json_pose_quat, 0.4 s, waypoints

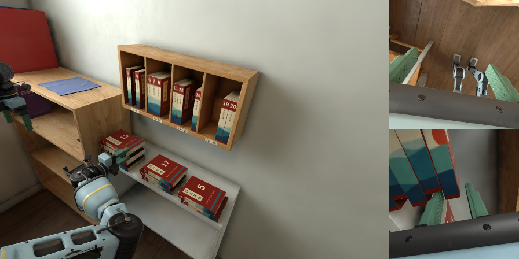R 662 -153 112, 99 -16 0, 0 -1 100, 36. L 505 249 222, 0 0 -100, 0 -100 0, 110. Base. Camera 128 -628 685, 82 25 -52, 36 -93 12
{"right": {"position": [0.662, -0.153, 0.112], "rotation": [0.537, 0.540, 0.457, 0.460], "gripper": 0.036}, "left": {"position": [0.505, 0.249, 0.222], "rotation": [0.000, -1.000, 0.000, 0.000], "gripper": 0.110}, "base": [0.000, 0.000, 0.000]}

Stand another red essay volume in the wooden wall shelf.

{"right": {"position": [0.672, -0.155, 0.112], "rotation": [0.536, 0.540, 0.458, 0.460], "gripper": 0.000}}
